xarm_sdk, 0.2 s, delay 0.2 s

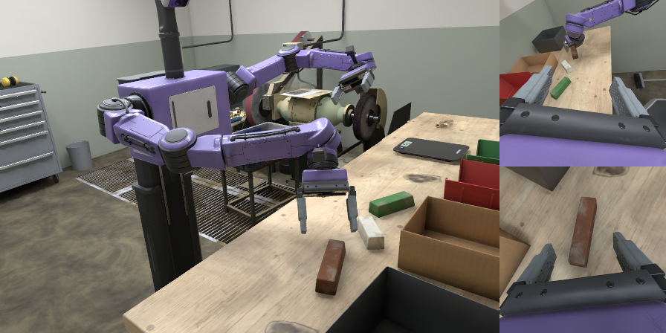R 720 -172 77, 42 -54 -73, -79 -62 0, 94. L 532 282 261, 24 -93 -29, -90 -10 -43, 94. Camera 1071 -793 503, -62 69 -37, 76 65 -7
right.set_servo_cartesian([720.1, -172.4, 76.9, 179.8, -42.9, -51.8])
right.set_gripper_position(850)
left.set_servo_cartesian([531.9, 281.7, 260.7, -123.9, -58.8, -135.6])
left.set_gripper_position(850)

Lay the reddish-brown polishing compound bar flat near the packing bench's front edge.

right.set_servo_cartesian([735.0, -191.1, 53.2, 179.9, -43.1, -51.9])
left.set_servo_cartesian([532.0, 281.8, 260.6, -123.9, -58.8, -135.6])
